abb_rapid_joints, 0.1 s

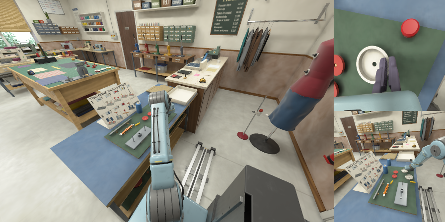R joints 53 56 -15 84 -88 -22 -68, 420 -618 34, 42 -46 -78, -85 -49 -17, 5. Torso joints 488. Base. Head -59 36. Camera -15 109 691, 41 -69 -59, -86 -51 0
MoveAbsJ [53.1,56.1,-15.5,83.6,-88.1,-22.0,-67.6], vmax, fine, tool0;
g_MoveTo 4.7;
Set_torso [488.4];
Set_base [0.0,0.0,0.0];
Set_head [-59.4,36.2];

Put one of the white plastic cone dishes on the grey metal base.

MoveAbsJ [52.4,54.9,-16.6,83.8,-90.4,-22.9,-64.4], vmax, fine, tool0;
g_MoveTo 0.0;
